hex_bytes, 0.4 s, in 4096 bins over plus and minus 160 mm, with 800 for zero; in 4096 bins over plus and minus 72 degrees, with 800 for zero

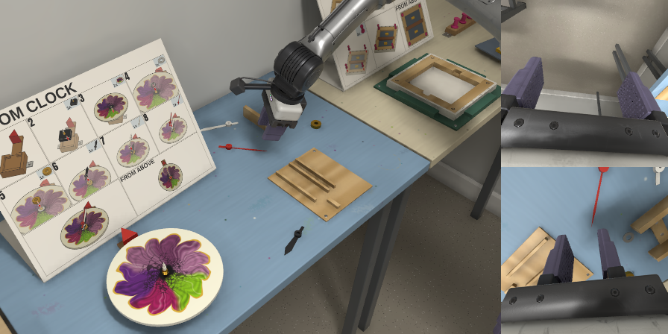R 46 710 885, -29 95 10, -20 -16 97, 33. L 332 535 280, 0 100 0, -68 0 74, 94. Base. Camera 798, 0 68 73, 100 -1 0

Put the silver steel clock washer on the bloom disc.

61BB9494F8B069A951A68800800800800800800000800800800
